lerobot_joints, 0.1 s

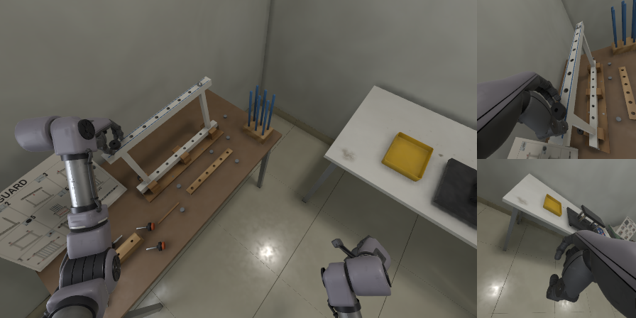R joints -29 5 131 -29 -87 66, 261 -379 205, 0 0 -100, 42 -91 0, 17, tips 15 24 109, 23 69 110, 5 44 74, -11 40 66, -27 37 60. L joints 39 14 86 19 -88 -8, 648 345 362, 1 -1 -100, -99 16 -1, 42, tips 14 -18 124, 23 -75 125, 5 -75 125, -11 -40 64, -27 -38 57. Torso joints 546. Base. Head -6 60. Camera 226 -7 923, 50 -6 -87, -11 -99 0
{"right_j1.pos": -29.3, "right_j2.pos": 5.4, "right_j3.pos": 130.6, "right_j4.pos": -29.4, "right_j5.pos": -86.5, "right_j6.pos": 66.3, "right_grip.pos": 18, "right_thumb_x.pos": 15.2, "right_thumb_y.pos": 24.1, "right_thumb_z.pos": 108.5, "right_index_x.pos": 22.9, "right_index_y.pos": 68.6, "right_index_z.pos": 109.7, "right_middle_x.pos": 5.0, "right_middle_y.pos": 43.6, "right_middle_z.pos": 73.9, "right_ring_x.pos": -11.3, "right_ring_y.pos": 40.0, "right_ring_z.pos": 66.1, "right_little_x.pos": -27.0, "right_little_y.pos": 37.4, "right_little_z.pos": 59.7, "left_j1.pos": 38.9, "left_j2.pos": 13.6, "left_j3.pos": 86.4, "left_j4.pos": 19.5, "left_j5.pos": -88.2, "left_j6.pos": -8.2, "left_grip.pos": 44, "left_thumb_x.pos": 14.5, "left_thumb_y.pos": -18.0, "left_thumb_z.pos": 123.9, "left_index_x.pos": 23.0, "left_index_y.pos": -75.2, "left_index_z.pos": 125.4, "left_middle_x.pos": 5.0, "left_middle_y.pos": -75.4, "left_middle_z.pos": 125.0, "left_ring_x.pos": -11.4, "left_ring_y.pos": -40.2, "left_ring_z.pos": 64.3, "left_little_x.pos": -27.2, "left_little_y.pos": -38.3, "left_little_z.pos": 57.0, "t1.pos": 546.1, "forward.pos": 0.0, "left.pos": 0.0, "turn_left.pos": 0.0, "pan.pos": -6.4, "tilt.pos": 59.9}

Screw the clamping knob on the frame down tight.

{"right_j1.pos": -29.3, "right_j2.pos": 5.4, "right_j3.pos": 130.6, "right_j4.pos": -29.4, "right_j5.pos": -86.5, "right_j6.pos": 66.4, "right_grip.pos": 18, "right_thumb_x.pos": 15.1, "right_thumb_y.pos": 24.2, "right_thumb_z.pos": 108.5, "right_index_x.pos": 23.0, "right_index_y.pos": 67.9, "right_index_z.pos": 109.6, "right_middle_x.pos": 5.0, "right_middle_y.pos": 44.0, "right_middle_z.pos": 74.2, "right_ring_x.pos": -11.3, "right_ring_y.pos": 39.9, "right_ring_z.pos": 66.2, "right_little_x.pos": -27.0, "right_little_y.pos": 37.4, "right_little_z.pos": 59.7, "left_j1.pos": 38.4, "left_j2.pos": 6.0, "left_j3.pos": 85.4, "left_j4.pos": -4.7, "left_j5.pos": -87.4, "left_j6.pos": 14.6, "left_grip.pos": 44, "left_thumb_x.pos": 15.4, "left_thumb_y.pos": -18.3, "left_thumb_z.pos": 123.9, "left_index_x.pos": 23.4, "left_index_y.pos": -75.4, "left_index_z.pos": 125.3, "left_middle_x.pos": 5.0, "left_middle_y.pos": -75.9, "left_middle_z.pos": 125.0, "left_ring_x.pos": -11.4, "left_ring_y.pos": -40.3, "left_ring_z.pos": 65.8, "left_little_x.pos": -27.5, "left_little_y.pos": -38.0, "left_little_z.pos": 58.3, "t1.pos": 546.1, "forward.pos": 0.1, "left.pos": 0.2, "turn_left.pos": 0.0, "pan.pos": -6.4, "tilt.pos": 59.9}
